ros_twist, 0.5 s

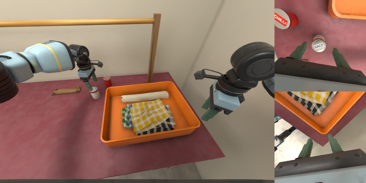R 392 -267 1009, 0 1 -100, 87 -49 -1, 50. L 660 295 923, -1 0 -100, -100 1 1, 80. Base. Head 0 45. Camera 194 0 1317, 71 0 -70, 0 -100 0

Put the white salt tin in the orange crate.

right_twist: {linear: {x: 0.000, y: 0.000, z: 0.000}, angular: {x: 0.00, y: 0.00, z: 0.00}}
right_gripper: {position: 0.050}
left_twist: {linear: {x: 0.000, y: 0.020, z: -0.040}, angular: {x: 0.00, y: 0.00, z: 0.00}}
left_gripper: {position: 0.080}
cmd_vel: {linear: {x: 0.000, y: 0.000}, angular: {z: 0.000}}
head: {pan: 0.00, tilt: 0.00}
